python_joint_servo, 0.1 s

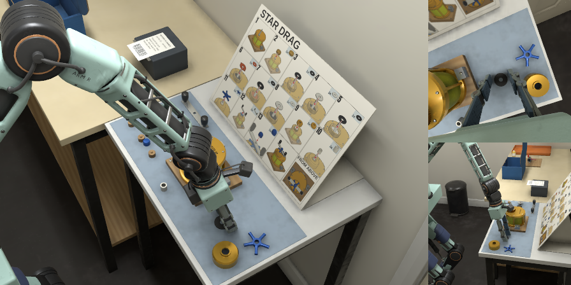R joints 4 37 -16 111 32 20 -33, 540 -146 807, 26 -5 -96, -19 -98 0, 45. Torso joints 310. Base. Camera 116 -679 1857, 38 52 -76, 81 -58 1
arm.servo_j([0.069, 0.652, -0.274, 1.942, 0.564, 0.346, -0.584])
arm.gripper.move(0.045)
torso.move(0.310)
base.move(0.000, 0.000, 0.000)

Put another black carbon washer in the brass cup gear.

arm.servo_j([0.075, 0.659, -0.266, 1.941, 0.568, 0.339, -0.588])
